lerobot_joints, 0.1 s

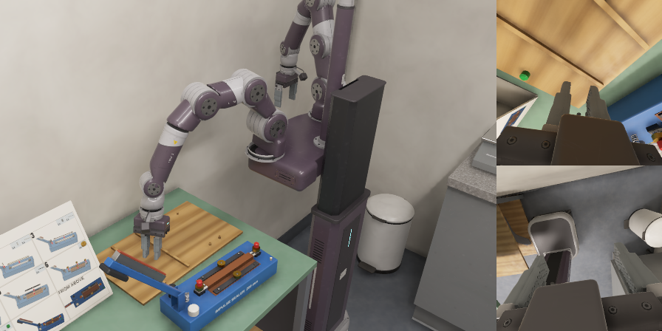R joints 20 17 -8 144 0 26 -21, 304 -278 253, 0 0 -100, 0 -100 0, 94. L joints 75 32 48 71 -20 23 -121, 145 619 89, -10 16 -98, -90 -44 2, 25. Torso joints 778. Base. Camera -788 1408 1127, 51 -69 -51, -78 -62 5
{"right_j1.pos": 20.5, "right_j2.pos": 17.5, "right_j3.pos": -7.8, "right_j4.pos": 144.0, "right_j5.pos": 0.2, "right_j6.pos": 26.5, "right_j7.pos": -20.6, "right_grip.pos": 100, "left_j1.pos": 75.0, "left_j2.pos": 32.0, "left_j3.pos": 47.8, "left_j4.pos": 71.1, "left_j5.pos": -19.9, "left_j6.pos": 22.9, "left_j7.pos": -121.4, "left_grip.pos": 26, "t1.pos": 777.5, "forward.pos": 0.0, "left.pos": 0.0, "turn_left.pos": 0.0}

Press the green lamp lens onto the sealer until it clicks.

{"right_j1.pos": 20.5, "right_j2.pos": 17.5, "right_j3.pos": -7.8, "right_j4.pos": 144.0, "right_j5.pos": 0.0, "right_j6.pos": 26.5, "right_j7.pos": -20.5, "right_grip.pos": 100, "left_j1.pos": 72.0, "left_j2.pos": 41.2, "left_j3.pos": 42.3, "left_j4.pos": 63.2, "left_j5.pos": -18.8, "left_j6.pos": 24.1, "left_j7.pos": -127.6, "left_grip.pos": 26, "t1.pos": 777.5, "forward.pos": 0.1, "left.pos": 0.0, "turn_left.pos": 0.0}
